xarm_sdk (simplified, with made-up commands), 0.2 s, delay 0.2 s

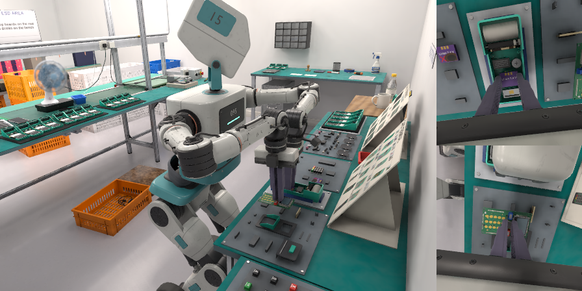R 392 -157 821, 9 0 -100, 100 -2 9, 8. L 384 -8 782, 0 0 -100, -2 -100 0, 34. Base. Camera 659 -983 1361, -47 79 -39, 87 50 -3
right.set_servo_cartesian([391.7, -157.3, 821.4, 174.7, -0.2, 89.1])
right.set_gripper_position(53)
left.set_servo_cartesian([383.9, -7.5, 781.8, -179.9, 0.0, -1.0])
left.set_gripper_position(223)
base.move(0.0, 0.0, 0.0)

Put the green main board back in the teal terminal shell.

right.set_servo_cartesian([391.7, -157.3, 822.5, 174.6, -0.2, 89.1])
right.set_gripper_position(35)
left.set_servo_cartesian([384.0, -6.1, 795.8, -179.9, 0.0, -1.0])
left.set_gripper_position(224)
